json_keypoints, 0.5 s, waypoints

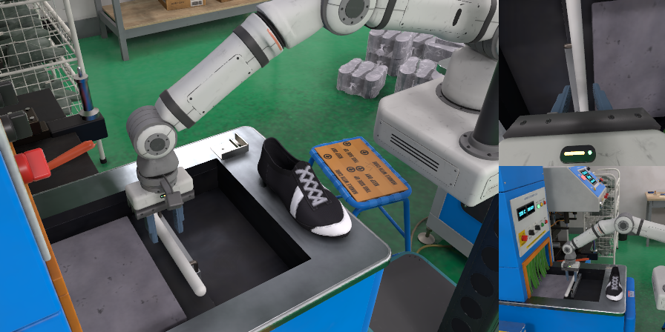R 162 710 865, 0 0 -100, 0 100 0, 41. Camera -467 910 1509, 68 -42 -61, -52 -85 0
{"arm": {"points": [162.3, 710.0, 984.6, 162.3, 679.6, 864.6, 162.4, 740.6, 864.7]}}

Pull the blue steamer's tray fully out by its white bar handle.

{"arm": {"points": [163.2, 709.7, 960.1, 163.4, 682.0, 840.1, 163.3, 738.0, 840.2]}}
